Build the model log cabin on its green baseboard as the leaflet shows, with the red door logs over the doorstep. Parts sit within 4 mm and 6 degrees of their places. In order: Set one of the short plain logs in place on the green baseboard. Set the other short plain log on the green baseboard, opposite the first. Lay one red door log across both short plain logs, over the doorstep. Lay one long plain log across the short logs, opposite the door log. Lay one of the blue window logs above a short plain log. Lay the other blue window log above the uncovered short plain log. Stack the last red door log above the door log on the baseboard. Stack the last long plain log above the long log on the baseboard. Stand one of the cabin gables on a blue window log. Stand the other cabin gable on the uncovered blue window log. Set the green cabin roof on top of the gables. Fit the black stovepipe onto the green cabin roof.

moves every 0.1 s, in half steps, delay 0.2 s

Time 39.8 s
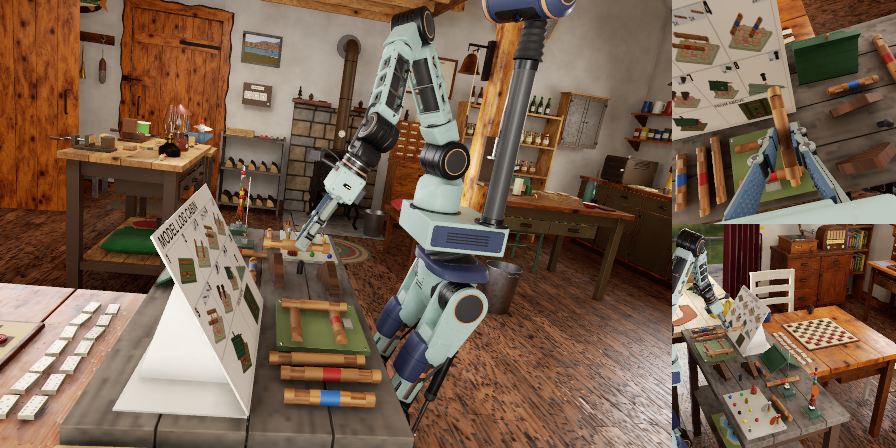C513 R497571499455589494487500599022e545446563

R549544417497498501500
R543552423
R539564435e482558429
R530572448
R518568469
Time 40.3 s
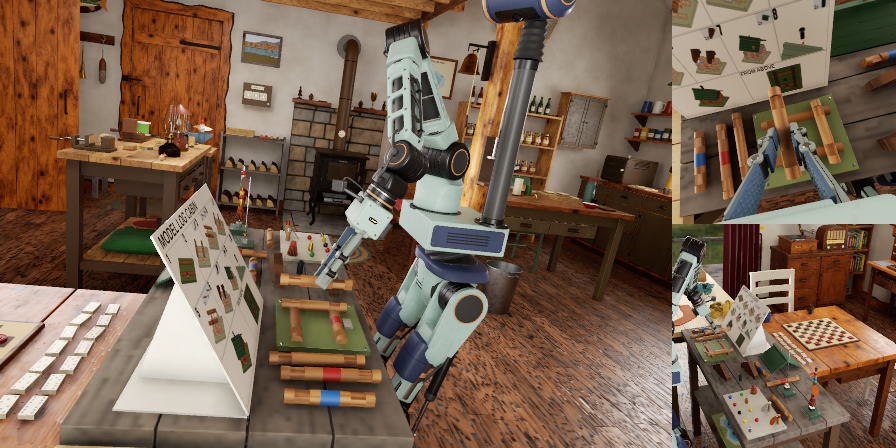C513 R512584474454589493486500599022e541457543

R508552486
R502528497
R500508500
hold
hold
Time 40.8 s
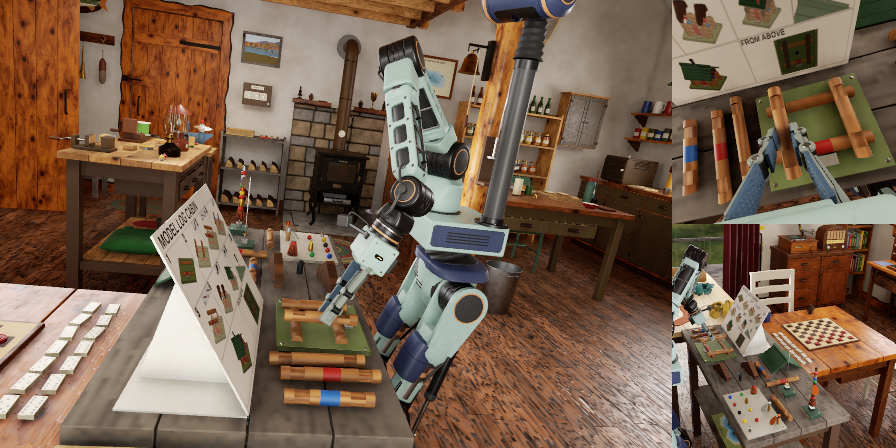C513 R515598468454589493486501599022e538469531

R500500500
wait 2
R501512498
R501524498501502498500
R499528497
R498526499
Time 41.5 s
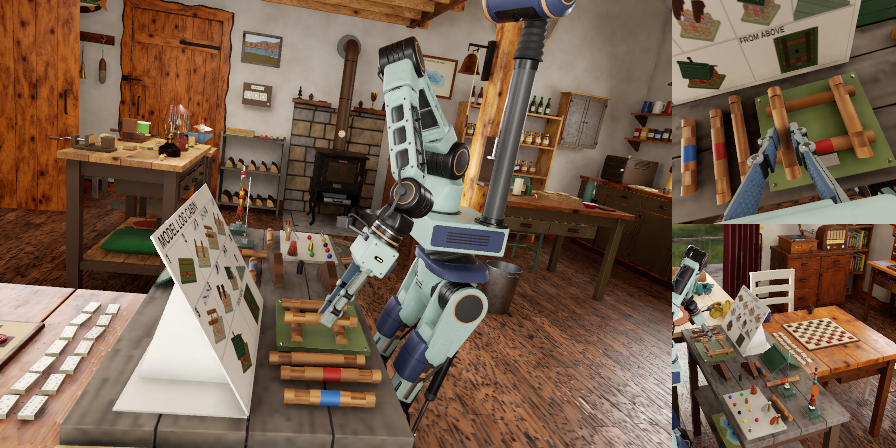C513 R515600468455589493486501599022e538469530

R500518500
R502512501
hold
hold
hold
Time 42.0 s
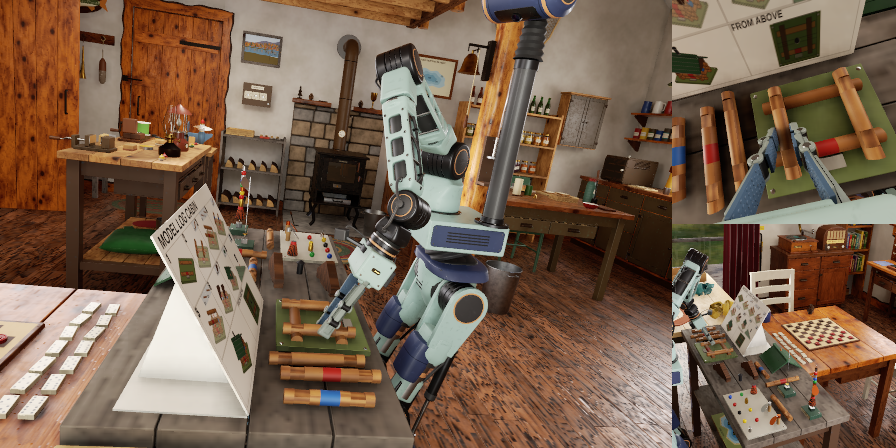C513 R515605468455589494487500599022e537473527

R500500500500500500516
hold
hold
hold
hold
hold
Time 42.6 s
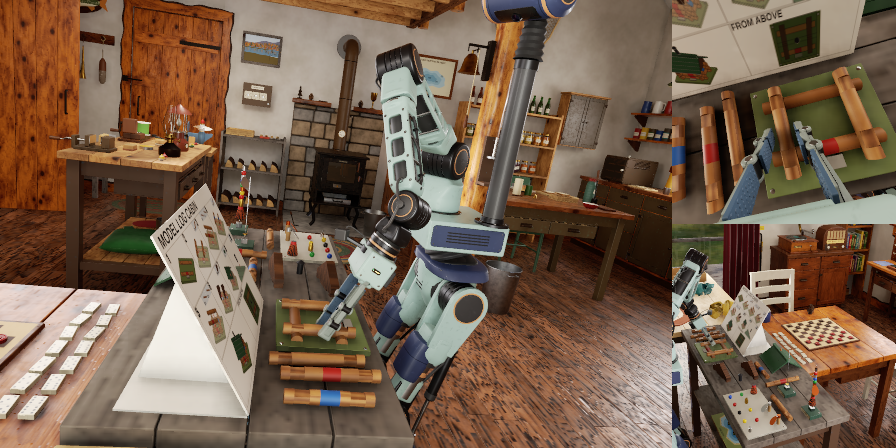C513 R515605468455589493487501599039e537473527

R500480500
R501456498
R506444482501500498500
R511446462501500494494
R518462434501500491500e494514494
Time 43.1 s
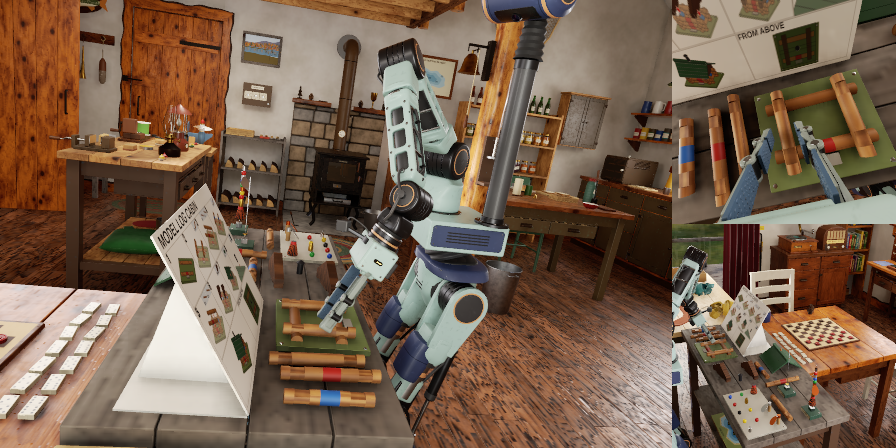C513 R516599468455589493487501599038e538470529

R522476411502498489500
R526486401503498490500
R526490401501498491500
R521504417501498491500
R508518435500500493500
